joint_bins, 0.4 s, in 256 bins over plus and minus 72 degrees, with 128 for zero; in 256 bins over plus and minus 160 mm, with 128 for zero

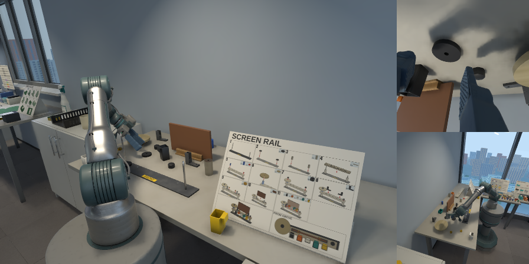R joints -71 51 71 -41 69 124, 391 573 66, 55 -28 -79, 54 84 7, 67. Torso joints 63. Base. Camera -128 -716 588, 55 77 -34, 80 -60 -7

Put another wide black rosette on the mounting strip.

128 129 127 128 128 128 190 128 128 128 128
